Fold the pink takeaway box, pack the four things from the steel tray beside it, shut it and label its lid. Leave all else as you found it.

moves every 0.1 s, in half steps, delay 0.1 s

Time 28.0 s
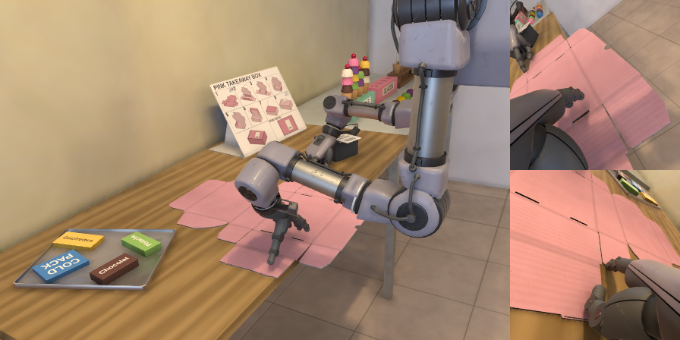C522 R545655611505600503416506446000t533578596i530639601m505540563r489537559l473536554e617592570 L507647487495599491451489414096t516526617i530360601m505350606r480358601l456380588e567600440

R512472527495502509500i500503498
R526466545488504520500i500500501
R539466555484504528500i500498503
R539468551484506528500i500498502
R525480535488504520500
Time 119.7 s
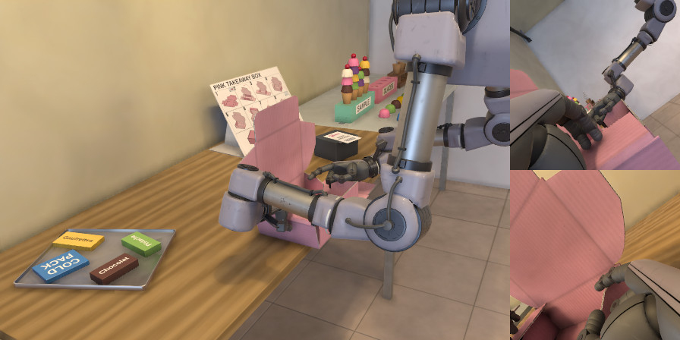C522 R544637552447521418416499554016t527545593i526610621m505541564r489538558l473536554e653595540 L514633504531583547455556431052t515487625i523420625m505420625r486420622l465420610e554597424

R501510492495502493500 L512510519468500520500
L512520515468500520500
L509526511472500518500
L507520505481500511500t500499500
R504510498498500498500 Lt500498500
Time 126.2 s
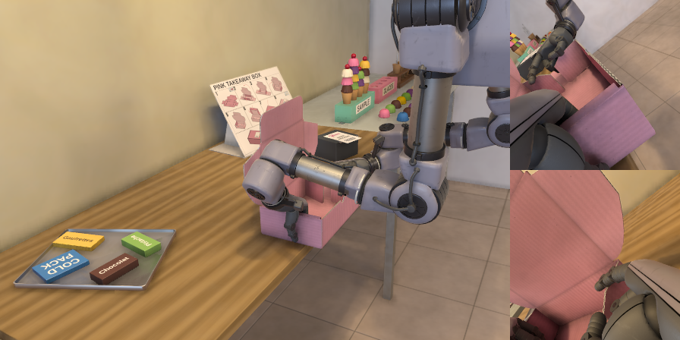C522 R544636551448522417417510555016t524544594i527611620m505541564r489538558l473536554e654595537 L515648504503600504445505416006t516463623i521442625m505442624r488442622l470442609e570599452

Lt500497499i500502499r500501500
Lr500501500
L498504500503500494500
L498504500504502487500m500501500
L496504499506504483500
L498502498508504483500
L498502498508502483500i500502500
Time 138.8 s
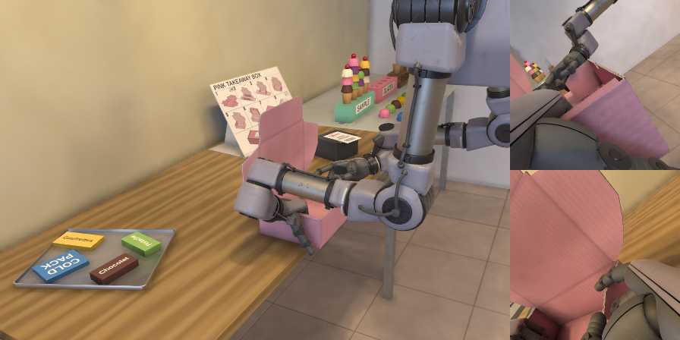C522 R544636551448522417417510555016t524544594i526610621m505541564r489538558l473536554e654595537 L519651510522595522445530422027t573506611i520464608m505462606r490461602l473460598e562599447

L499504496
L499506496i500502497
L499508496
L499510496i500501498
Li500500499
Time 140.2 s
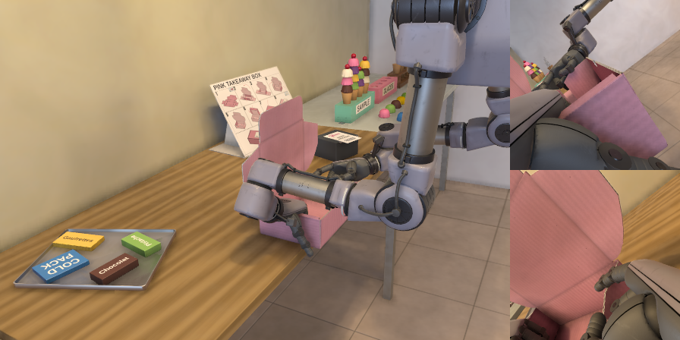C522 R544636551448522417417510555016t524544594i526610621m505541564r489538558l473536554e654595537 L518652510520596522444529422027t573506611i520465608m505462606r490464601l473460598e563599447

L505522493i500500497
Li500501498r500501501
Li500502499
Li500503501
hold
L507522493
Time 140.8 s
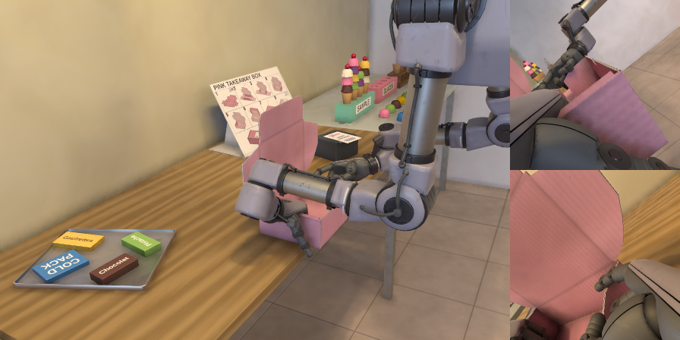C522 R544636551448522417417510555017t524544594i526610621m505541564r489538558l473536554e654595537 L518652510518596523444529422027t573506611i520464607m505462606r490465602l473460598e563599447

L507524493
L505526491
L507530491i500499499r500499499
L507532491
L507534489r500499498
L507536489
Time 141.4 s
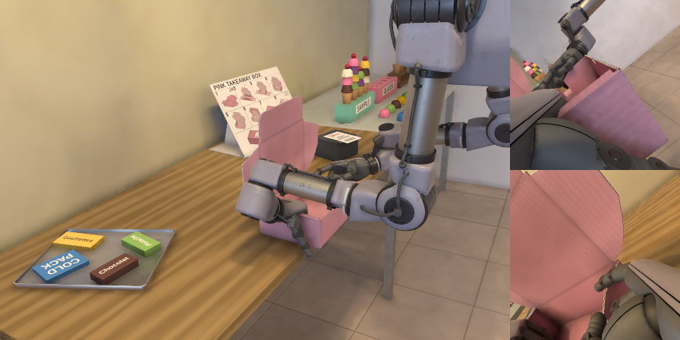C522 R544636551448522417417510555016t524544594i526610621m505541564r489538558l473536554e654595537 L517652510517596523444528422028t573506611i520464607m505462606r490464602l473460598e563599447

Li500502499r500501499
L509536489i500503499r500503500
hold
hold
Li500497505m500496506r500495506l499496504
L509536489i500496505r500493507
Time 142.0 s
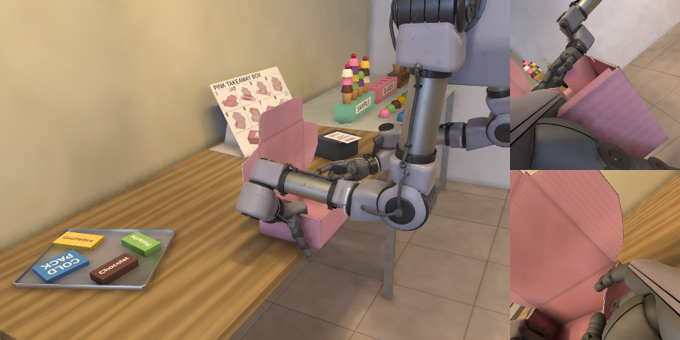C522 R544636551448522417417509555016t524544594i526609621m505541564r489538558l473536554e654595537 L517652510515596523444528422028t573506611i520464608m505462606r490464602l473460598e564599447

Li500495506r499491508l499496504
Li500494506r500498502
Li500493506r500502498
Li501492507r500504497
Li501491507r500503498
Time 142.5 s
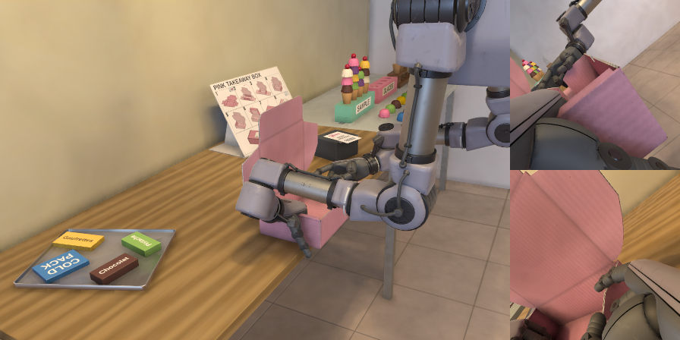C522 R544636551448522417417510555016t524544594i526609621m505541564r489538558l473536554e654595537 L517652510515596522444527422030t573506611i520463609m505459611r489459608l472456603e564599447

Li501490507m500500501r500502499
hold
Li501490508m500501502
Li501491507
hold
L511536491500500484500i501492507m500500503
L511532493504500481500i501493506
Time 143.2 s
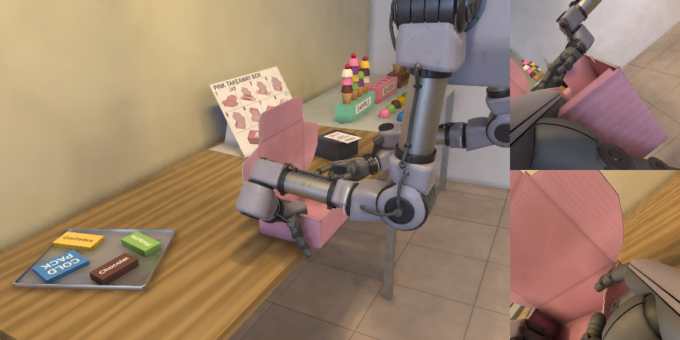C522 R544636551448522417417510555016t524544594i526609621m505541564r489538558l473536554e654595537 L517652510516596523443527422030t573506611i520462610m505459612r490461606l472456603e564599447

L513524494505500479500
L514518496506500481500
L512514496i500500502m500497501
L510508497m500494500
L508502497i500502500m500492500
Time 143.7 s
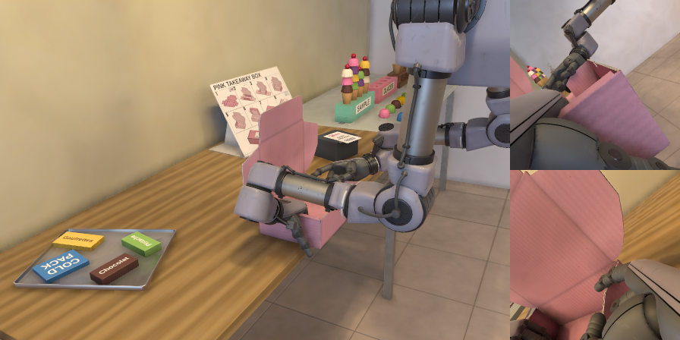C522 R544636551448522417417510555016t524544594i526610621m505541564r489538558l473536554e654595537 L518651511520594526444533424031t573506611i520461612m505459613r490461606l472456603e562600446

L506496497m500499500
L504492498i500500501m500502500r500500501
L502494498i500499501m500504500r500499501
Lr500499501
Lr500499501
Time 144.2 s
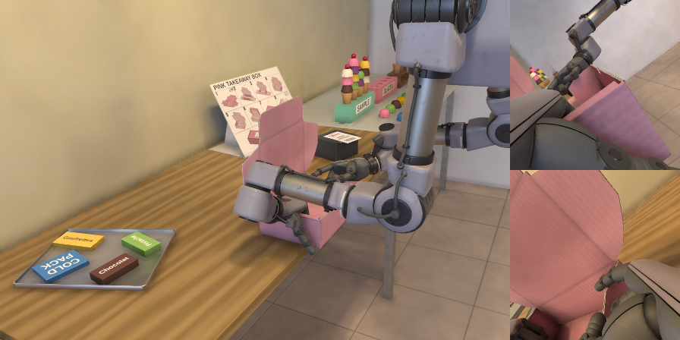C522 R544636551448522417417510555017t524544594i526610621m505541564r489538558l473536554e654595537 L519650510524594526446535424031t573506611i520461613m505458612r490461607l472456603e561599445

hold
L500498500
L500482500
L500464500
L502454498
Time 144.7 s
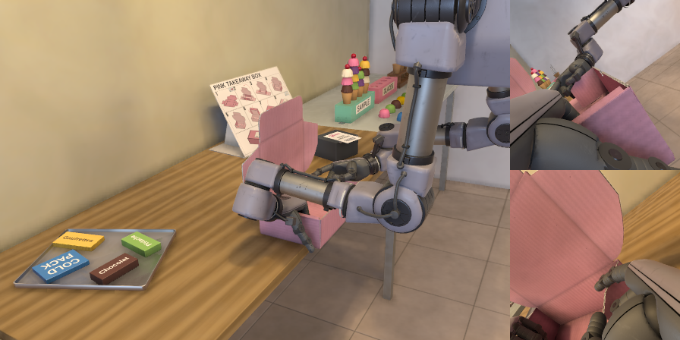C522 R544636551448522417417510555016t524545594i526610621m505541564r489538558l473536554e654595537 L519646510524593526446535424031t573506611i520461613m505458612r490460608l472456603e562599444

L502456498
L502472500
hold
hold
L500502498
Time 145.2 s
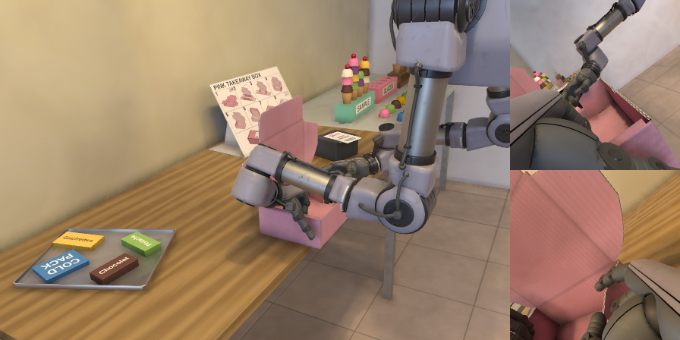C522 R544636551448522417417510555016t524544594i526610621m505541564r489538558l473536554e654595537 L519640510524593526446535424031t573506611i520461613m505458612r490460608l472456603e562599444

L500498498t484503507i502480510m500482510r499482510l496482506
L500478498t450503514i503468512m500470513r497468514l494472507
L500458498t445498512
L500450498t461492506
L499456496502500498500t484491501
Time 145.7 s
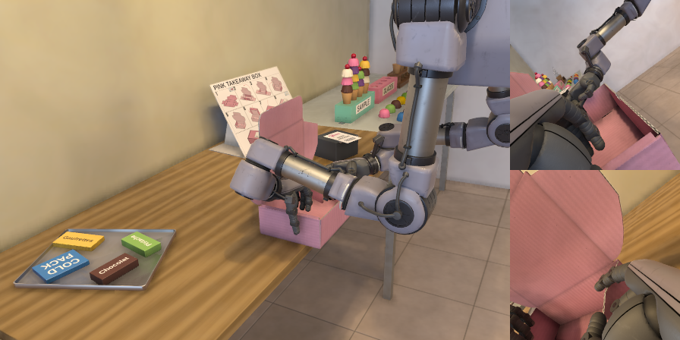C522 R544636551448522417417510555016t524544594i526610621m505541564r489538558l473536554e654595537 L519634510524593526446535424061t524506625i522431625m505430625r487430622l467429610e562599444

L501466494513498492500t496491499
L501474490524498487500t499491499
L502480488530498484500t500490500
L503482490530496484500t500492501i500504499m500502499r500503500l501503500
L505484491530496484500t501496501r501506500l501506500
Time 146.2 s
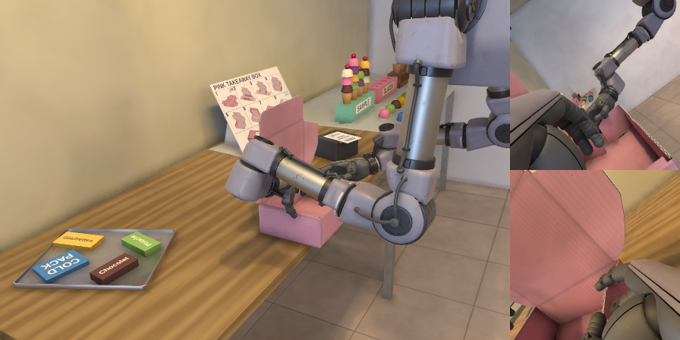C522 R544636551448522417417510555017t524544594i527611620m505541564r489538558l473536554e654595537 L519626509531586541451552430052t515495624i523429625m505428625r487428622l467428610e558599434

L505488491528496484500t501493500i499506499m500505499r501507500l501507500
L503494496519498489500m500504500r501507500l501506500
Li500503500r500504500
L504500501502500498500t502492500i500502500m500502500r500503500l501503500
Li500502500m500502500r500502500
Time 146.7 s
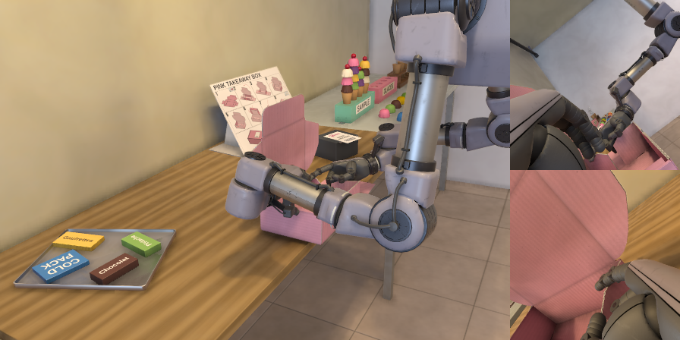C522 R544636551448522417417509555017t524544594i527611620m505541564r489538558l473536554e654595537 L520623508537575555457566439045t514495624i522436624m505434624r488437622l468436610e555597424

hold
hold
hold
hold
Lt501490500i500503500m500503500r500502500l500502500
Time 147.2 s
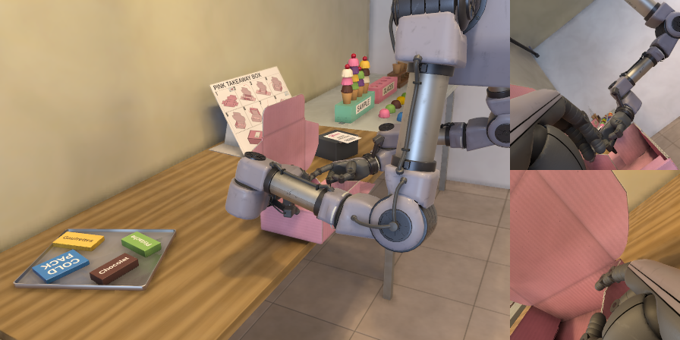C522 R544636551448522417417509555017t524544594i527611620m505541564r489538558l473536554e654595537 L520623508537575555458567439042t514493624i522437624m505435624r488439622l469438610e555597424

Lr500504500l501504500
Li500503500m500503500
Lt501485500i501489501m500491501r499491500l498491500
Lt502482500r499490499
Lt502481500
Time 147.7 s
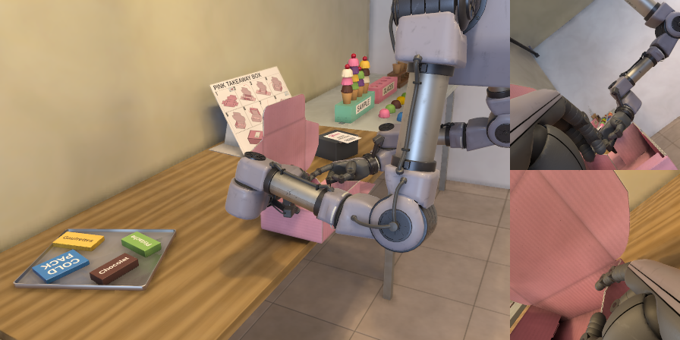C522 R544636551448522417417509555017t524545595i527612620m505541564r489538558l473536554e654595537 L520623508537575555458566438040t514489624i522435625m505434625r488437622l468436610e555597424

Lt502481499r499493500l499494499
Lt501483498
Lt501484498
Lt500485497l500499500
hold
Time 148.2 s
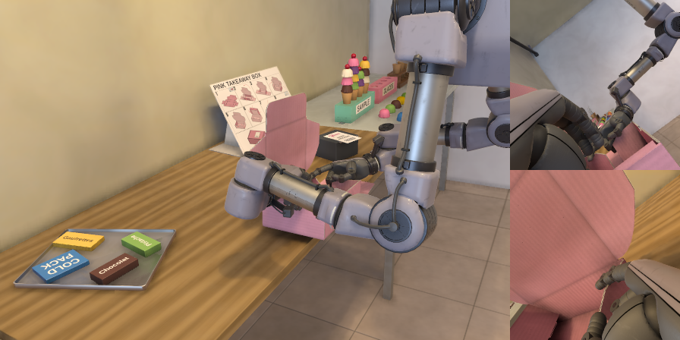C522 R543636551448522418417509555017t524544594i527613620m505541564r489538558l473536554e654595537 L519623507537575554457566438035t516479625i523429625m505429625r487428622l467428609e555597423

hold
Lt499488498
Lt499489498
L505504509
L505508509t498490498
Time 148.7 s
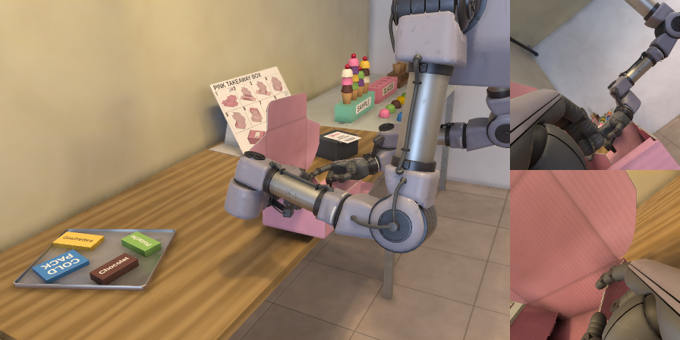C522 R543636551447522418417509555018t524544594i527613619m505541564r489538558l473536554e654595537 L519623507537575554457566438033t516476624i523429625m505429625r487428622l467427609e555597423

L503514508
L501520506
L499524506t498491498
L499526506
L497526508t497492499
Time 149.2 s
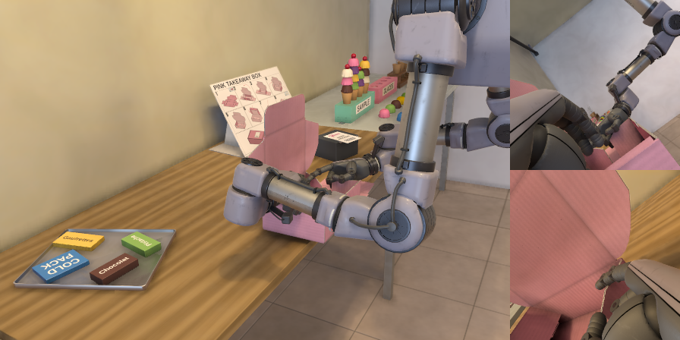C522 R544636551448522418417509555017t524544594i527612620m505541564r489538558l473536554e654595537 L518627506538575554458566438032t516475624i523429625m505429625r487428622l467427609e554597423

L497522508t497493499
L497518510t496494499
L500512512
L502508512t495496500
L504506514
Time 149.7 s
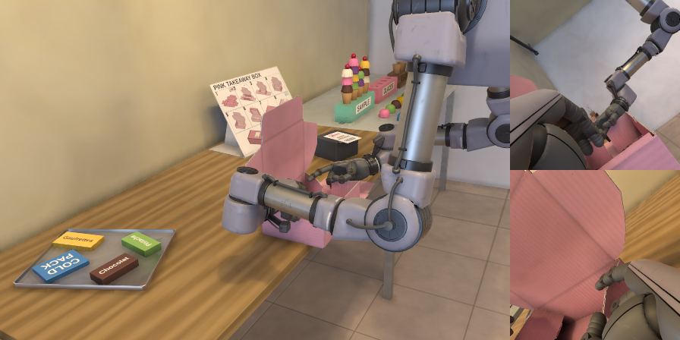C522 R544636550448521417417509555017t524544594i527612620m505541564r489538558l473536554e654595537 L517630505538575554458566438029t517473623i523429625m505429625r487428622l467427609e553597424

Lt494499500
Lt494500500
Lt498506501i500499501
Lt498512502i501491502m500495501r500504498l500501500
Lt498524503i502483502m500484502r502520487l503513497
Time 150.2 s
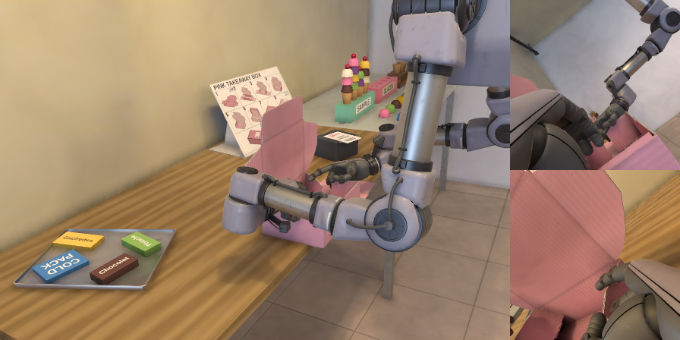C522 R544636550448522417417509555017t524544594i527611620m505541564r489538558l473536554e654595537 L517630505538575554458566438031t518474624i523427626m505428625r487428622l467428609e553597424

Lt497530501i503473499m500473501r502532465l506530483
Lt498529498i502475497m500472499r501527456l506532464
Lt500518496m500481498r500511462l504521458
Lr500500479l500505470
Rm500499500 Lt500504499m500497499r500499491l500500488
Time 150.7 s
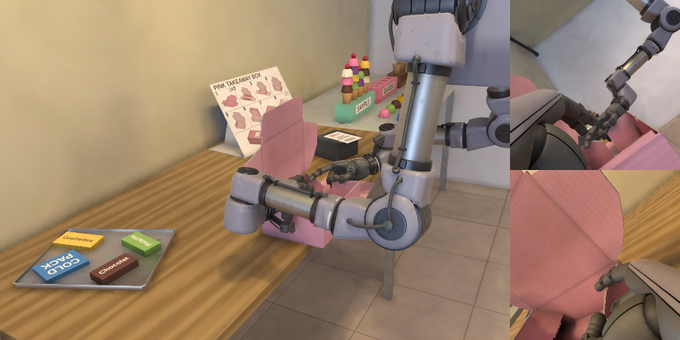C522 R544636551448522417417510555016t524544594i526610621m505541564r489538558l473536554e654595537 L518631507538575555458567439096t515510624i526395625m505396626r489461572l473464568e553597425

Lr500499496l500500496
Ll500500497
hold
Rm500501500 Ll500499499
Rm500502500 Li500503501m500501500
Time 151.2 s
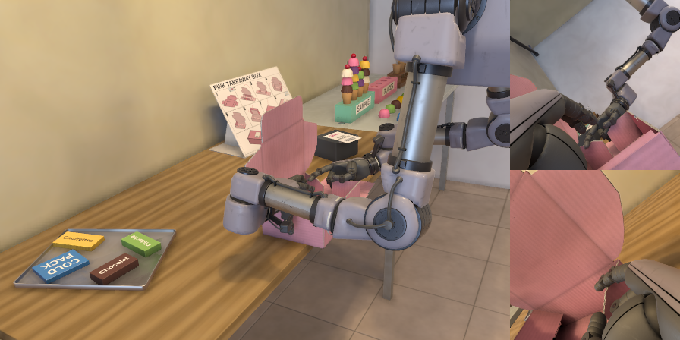C522 R544636551448522417417510555016t524545594i526610621m505540564r489538558l473536554e654595537 L518631507538575555458567439096t515512623i526395624m505394625r489460566l473463559e553597425

L502502500496496502500t500496501i499507501m500504500
L502504502495492507500t500493501i499510501m500508500
Rm500500501 L504506503493492509500t500490501i499510500m500510500
Rm500499501 L504506503491496511500t500490500i499510499m500511500
L507506505491498511500t500490500i499510500m500511500
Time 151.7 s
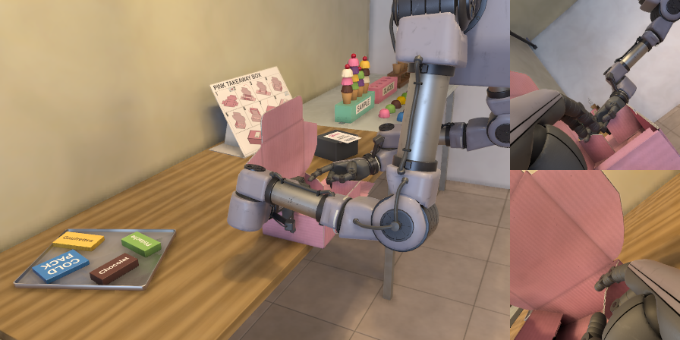C522 R544636551448522417417510555017t524544594i526610621m505541564r489538558l473536554e654595537 L518632507532578554457562434083t515503624i525407626m505403625r489460566l473462560e556597425

L509506505491500511500t500489500i499510500m500511500
L507506505491500509500t500489500i499510500m500511500
L507504505491500509500t500489500i499511500m500511500
L506506503491498511500t500489500i499511500m500511500
L506506503493498511500t500502500i499511500m500511500
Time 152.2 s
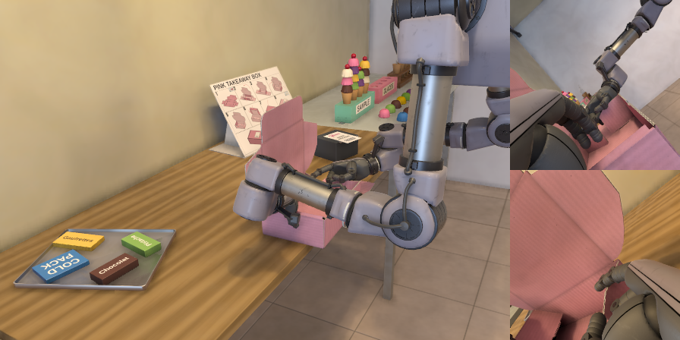C522 R544636551448522417417510555016t524544594i526610621m505541564r489538558l473536554e654595537 L519634508524585547452552429052t515489624i523423625m505421625r489460566l473462560e561599428

L507506505493500509500t500503500i499511500m500511500
L507506507491500509500i500505500m500511500
Rm500500499 L507508505491498509500i500505500m500505500
L504508499491498511500t500497500i500501500m500500499
L500506498493500511500t501490500i500504499m500501499r500500499l500500499
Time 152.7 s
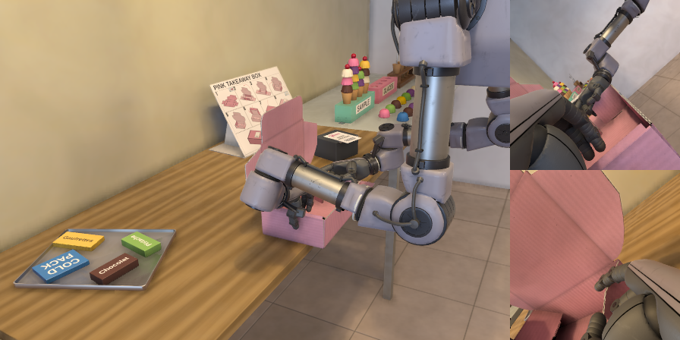C522 R544636551448522417417510555017t524544594i526610621m505541564r489538558l473536554e654595537 L520635509514590540449541425041t515492624i522436625m505435625r489460566l473462560e567599434

L500506498493500509500r500500498l500500498
L500506498491498509500t500490499i500505499m500504499r500500498l500500498
L502506498491498509500t500491499i500505499m500504499r500500498l500500498
L502506498491498509500t500492499i499506499m500504500
L499506496491498511500i500506499m500503500r500500499
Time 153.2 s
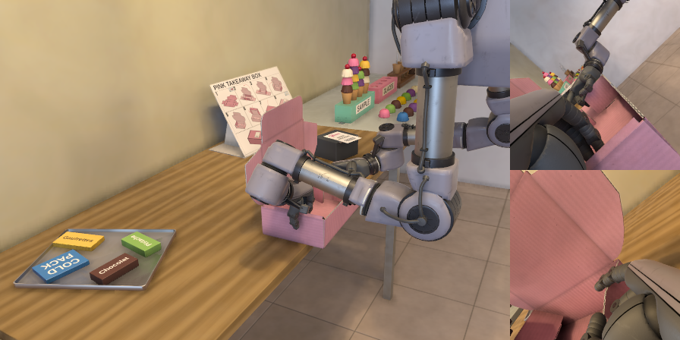C522 R544636551448522417417510555017t524544594i526610621m505541564r489538558l473536554e654595537 L519637508507594534446532422031t515484624i522439625m505438624r489460563l473462557e571600437

L500504498491498511500t501493500i499506499m500503500
L499504496491498511500t501492499i499507498m500504499r500500499
L498506496491498509500t501491499i499508498m500504499l500499499
L498506496491498509500t501490499i499509498m500504500
L498504496491498511500t501490499i499509498m500504500
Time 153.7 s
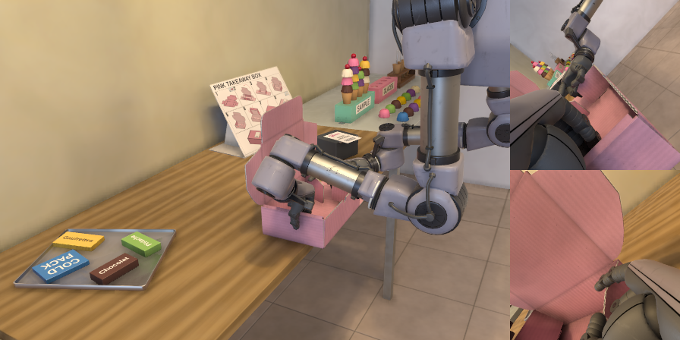C522 R544636551448522417417510555017t524544594i526610621m505541564r489538558l473536554e654595537 L519638507498596527445521419019t515477624i521443625m505444623r489460562l473462556e575599442

L499504496493498511500t501490498i499509497m500505499r500499499l500500499
L498506496493498509500t501489498i499509498m500506498r500499498
L498506496491498509500t502488497i499509497m500506498r500499498l500500498
L498504498493498507500t502491498i499507498r500499497l500500498
L500502500t501496499i500504499m500502500l500499498
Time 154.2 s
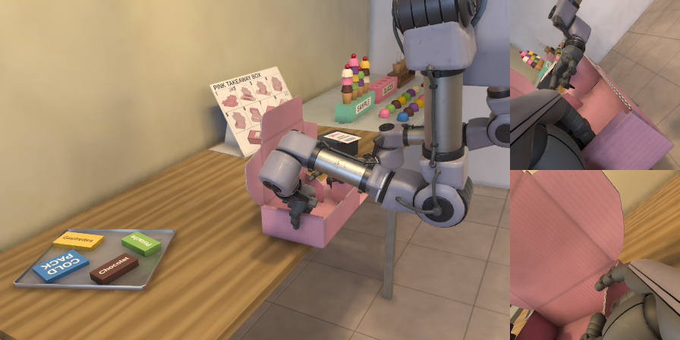C522 R544636551448522417417510555017t524544594i527610620m505541564r489538558l473536554e654595537 L518639506489597520446511417005t515470623i521450624m505449623r488458560l473461555e580598447

Lt501499501i500503500m500500501r500499497l500499498
Lt501501501i500502500
Lt501502501m500500501r500501500
L500506498i500501500m500499501r500501502l500501501
L500512498t500502501r500501503l500501502
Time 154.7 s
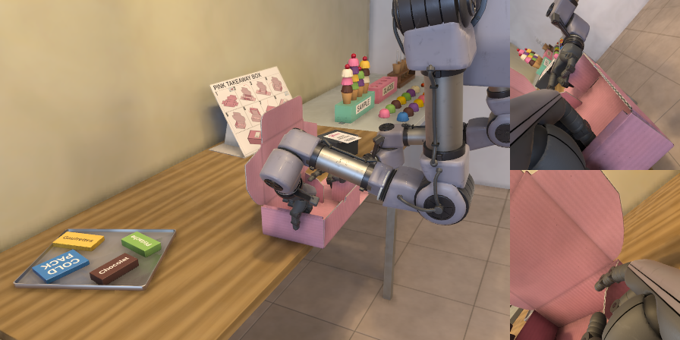C522 R544636551448522417417510555016t524544594i526610621m505541563r489538558l473536554e654595537 L518639506488597519446510417008t515472624i521450625m505449624r488458557l472461552e581598448

L498516498t500501500i500501500r500501504l500501503
L500518498t500501500m500499500l500501503
L500518498t500494500i501489500m500491501r500501506l500501505
L501520496t500496500i502484500m500489501
L501524496i502482499r500501507l500500503
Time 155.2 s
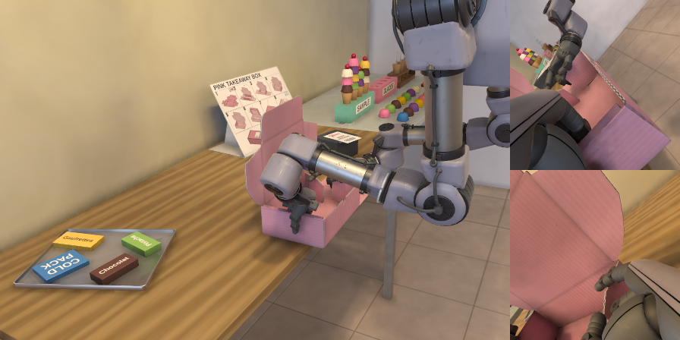C522 R544636551448522417417510555016t524544594i526610621m505541563r489538558l473536554e654595537 L517642506487597520446510417013t515472624i521444626m505443625r489459560l473462558e581598448

L501530496i501489498m500496500r500501508
L501532496i500500499r500501509
L503532496498500496500t499498500i500505501m500499500r500501510
Lr500501511
Lt499497500r500501512
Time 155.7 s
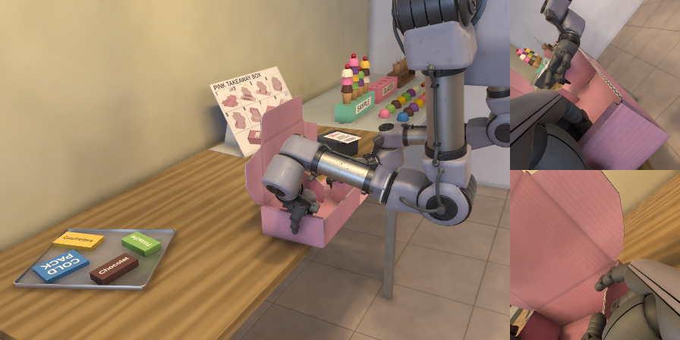C522 R544636551448522417417510555016t524544594i526610621m505541563r489538558l473536554e654595537 L517642506484597521445509417020t515471624i522434625m505437625r489459559l473462560e582598447

Li500502500r500501513
L503526496t500499500i500501500m500503500r500501508
L503518496m500505500r500500507
L503512496m500506500r500500506
L501504494t500494499i500503499m500502499r500500505
R504508499498500496500 L501500494t500489497i500506498m500503497r500500502l500500498
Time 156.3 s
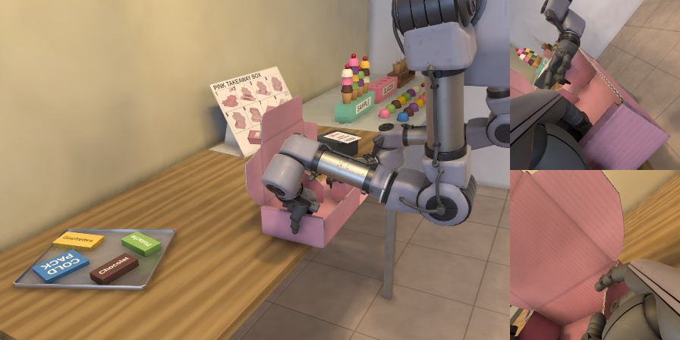C522 R544636551448522417417509555016t524544594i526610621m505541564r489538558l473536554e654595537 L517642506485597520445509417018t515471625i522436626m505439626r489459561l473462560e582598447

R504506499498500500500 Lt501484495i499508498m500506496r500500499
R502506500501500504500 Lr500499497l500500497
R502504500503500506500 L499502496m500506498
R502504500503500506500 Lt502486496r500499498l500500498
Lt502487496r500499498l500500498
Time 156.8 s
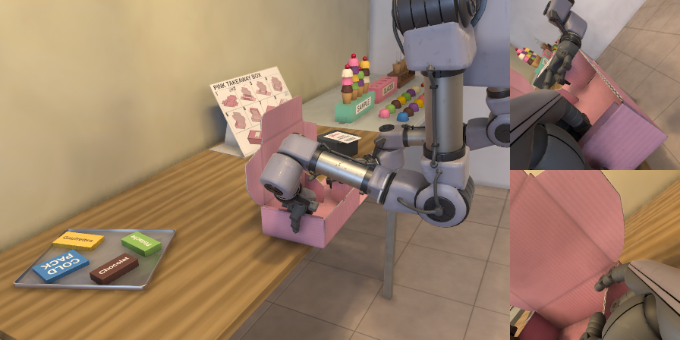C522 R544636551447521418417505555016t524544594i526610621m505541564r489538558l473536554e654595538 L517642505487597519445509417010t515466624i522441625m505442624r488458560l473462556e581599447

L500502498i500505498r500499498l500500498
Lr500500498l500500498
Lm500505498r500500498l500499498
hold
Lt501490497i500504499m500504499r500500498l500499498
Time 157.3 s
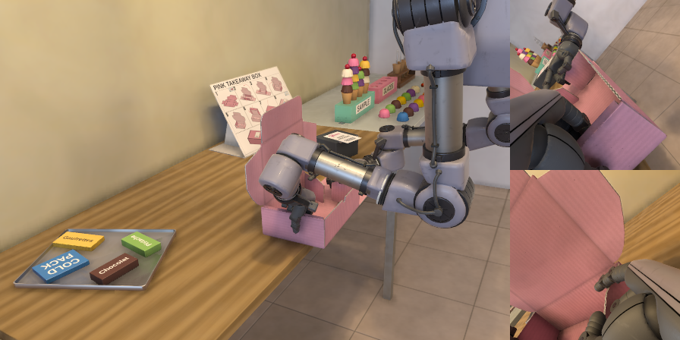C522 R544636551447521418417504555016t525545594i526610621m505541564r489538558l473536554e654595538 L517642504487597519445510417009t515465624i522441624m505442624r488457557l473462554e580598446

Lt501491498i500503500m500502500
Lt501490497i500503499m500503499l500499498
Lt501492498i500503499m500502499
R502502500 Ll500499499
Lt502491497m500503499
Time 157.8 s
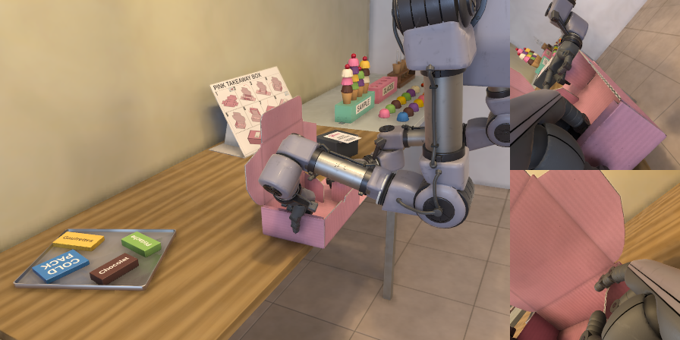C522 R544636551447521418417504555015t525545594i526610621m505541563r489538558l473536554e654595538 L517642504487597520446510417008t515465624i521441624m505442625r488457555l472460551e580598446

R502502500501498504500m500499501 Lt502487495i500505498m500505498
R502502500503498506500 Lt502486495i500506498
R500500500505500507500 Lt502485495i499507498m500506498
R500500500503500506500m500500501 Lt502483494i499508498m500507497
R502502500502500504500m500501500 Lt503481493i499508497
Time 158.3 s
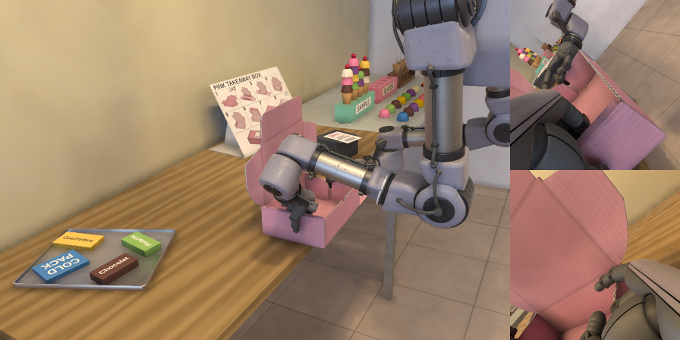C522 R543636551446521418416500555015t525545594i526610621m505540564r489538558l473536554e654595538 L517642505487597520445510417007t515464624i521442624m505443624r488456555l472460551e580598446

Lt503480492i499508497m500507497
Lt503479492i499509497m500508497
Lm500507497
hold
hold
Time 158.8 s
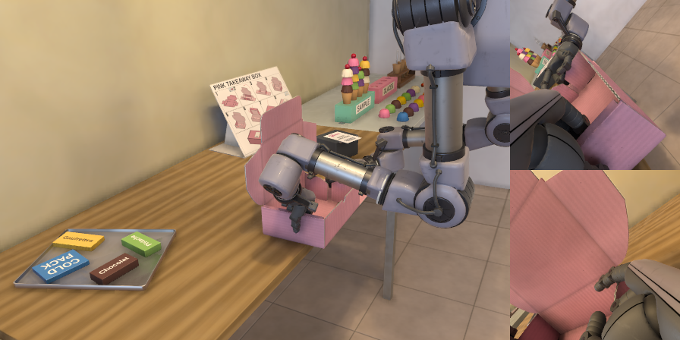C522 R543636551446521418416499555016t525545594i526610621m505540564r489538558l473536554e654595539 L517642504487597519445509417004t515463624i521444624m505444624r488456555l472460551e580598446

L502506500
L502512500
L502518498
L504524498
L504530498
L504534498
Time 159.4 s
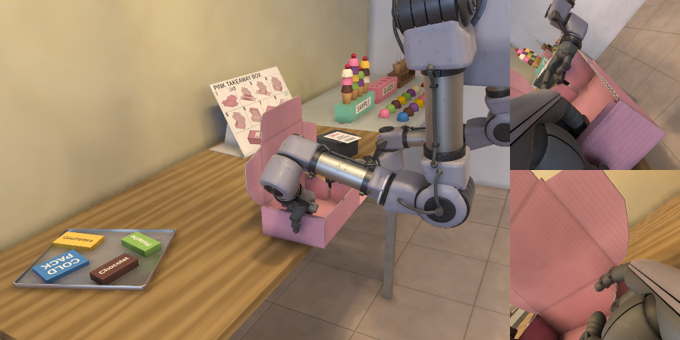C522 R543636551446521418416499555016t525544594i526610621m505540564r489538558l473536554e654595539 L517642505486597520445509417004t515464624i521444624m505444624r488456555l472460551e581598446

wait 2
Lt502481493i500506497
L504534498t501485495i500504498m500504498
L504536498t501488496i500503499m500503498
Lt501490497i500502500m500502499
L503538496t501491497
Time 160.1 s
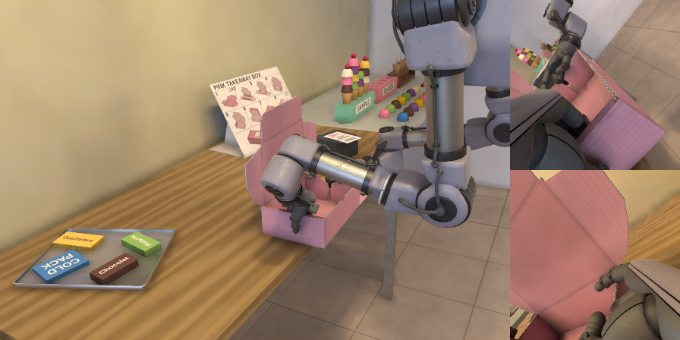C522 R543636551446521418416499555016t525544594i526610621m505540564r489538558l473536554e654595539 L517642505485597520445509417005t515464624i521444624m505444624r488456555l472460551e581598446

L503540496t500491498i500501500m500501500
Lt500492498
hold
R502500500500500500500 L502500500500500500500t500492498
Lr500501501
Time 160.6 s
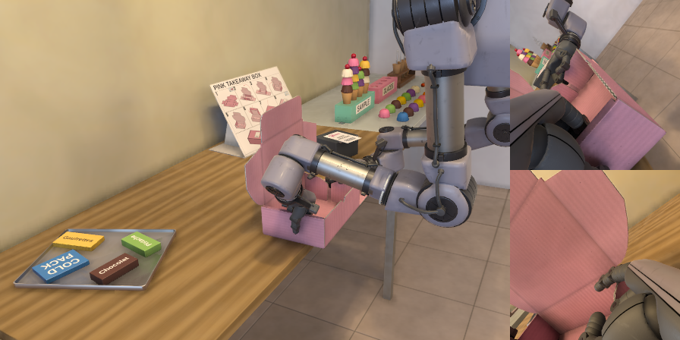C522 R543636551446521418416499555016t525544594i526610621m505540564r489538558l473536554e654595539 L517642505484597520445508417006t515464624i521444625m505444624r488456555l472460551e582598446

Lt501494498
Lt501493498
hold
R502502500 Lt501494499
hold
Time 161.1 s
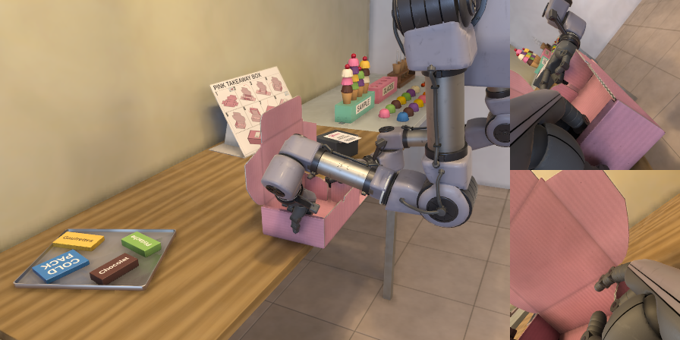C522 R543636551446521418416499555015t524545594i526610621m505540564r489538558l473536554e654595539 L517642504484597520445508417006t515464624i521443625m505443625r488457556l472460551e582598446

Lt501496499i500501499m500501499
Lt500499500i500501500m500501500
Lt500500499i500499500m500499500
Lt500501499
Lt500501500i500499500m500499500
Lt500501500i500498500m500498500
Lt500503500i500496500m500496500
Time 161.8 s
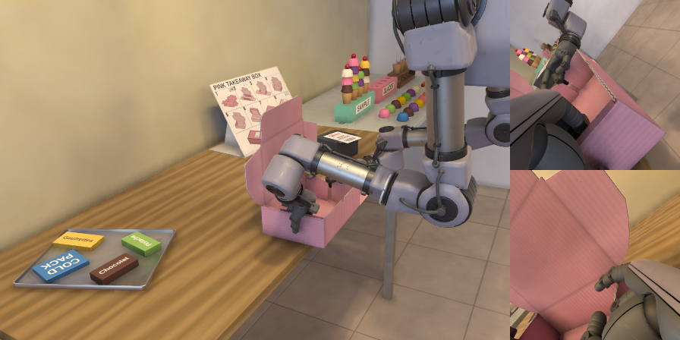C522 R543636551446521418416499555015t524545594i526610621m505540564r489538558l473536554e654595539 L517642505484597521445509417009t515466623i521442625m505442625r488457556l472460551e582598446

Lt500509500i501492500m500491500r500501504l500501503
Lt500509500i501492500m500492500r500502505l500501504
Lt500506500r500502510l500501504
Lr500501509l500501505
Lt500500501r500500508l500501504
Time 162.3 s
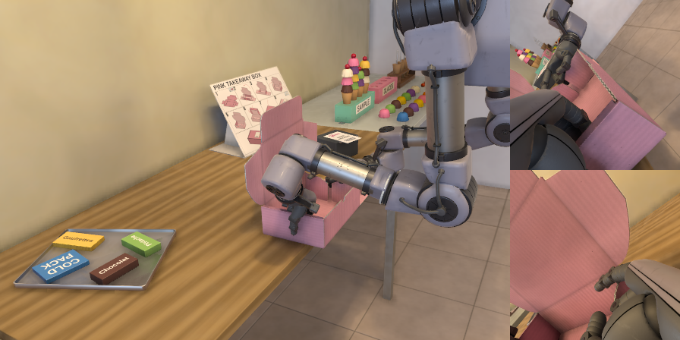C522 R543636551446521418416499555016t524545594i526610621m505540564r489538558l473536554e654595538 L517642505484597521445509417027t515475624i522433625m505433625r489459560l473461554e582598446

L502508498r500500507l500501504
L502510498r500500508
L502516498
L502522498r500499507
L504528499
